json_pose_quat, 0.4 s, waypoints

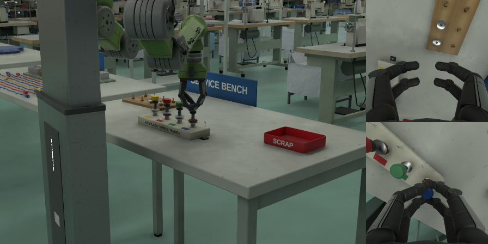R 314 39 923, 0 0 -100, 78 -63 0, 0, tips 20 1 142, 18 8 148, -18 1 144, -18 -6 146. L 397 395 975, 0 0 -100, 91 41 0, 28, tips 18 22 131, 18 -22 130, -18 -22 130, -18 22 130. Base. Camera -567 -1415 1313, 48 84 -25, 86 -50 0
{"right": {"position": [0.314, 0.039, 0.923], "rotation": [0.002, 0.903, 0.430, -0.001], "gripper": 0.000, "thumb": [0.020, 0.001, 0.142], "index": [0.018, 0.008, 0.148], "middle": [-0.018, 0.001, 0.144], "ring": [-0.018, -0.006, 0.146]}, "left": {"position": [0.397, 0.395, 0.975], "rotation": [0.000, 0.541, 0.841, -0.001], "gripper": 0.028, "thumb": [0.018, 0.022, 0.131], "index": [0.018, -0.022, 0.130], "middle": [-0.018, -0.022, 0.130], "ring": [-0.018, 0.022, 0.130]}, "base": [0.000, 0.000, 0.000]}

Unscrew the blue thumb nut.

{"right": {"position": [0.314, 0.040, 0.923], "rotation": [0.002, 0.945, 0.328, 0.002], "gripper": 0.018, "thumb": [0.018, -0.018, 0.147], "index": [0.018, 0.016, 0.147], "middle": [-0.018, 0.017, 0.147], "ring": [-0.018, -0.018, 0.146]}, "left": {"position": [0.397, 0.396, 0.975]}}
